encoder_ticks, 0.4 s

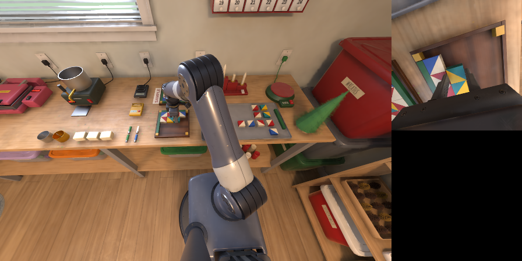R joints -28 52 73 0 55 -61, 525 248 38, 0 0 -100, -100 2 0, 39. Torso joints 535. Base. Camera 11 151 687, 54 -3 -84, -5 -100 0
1730,2636,2883,2049,2669,1353,39,535,0,0,2048

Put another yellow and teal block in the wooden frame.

1727,2643,2871,2049,2674,1355,36,535,0,0,2048
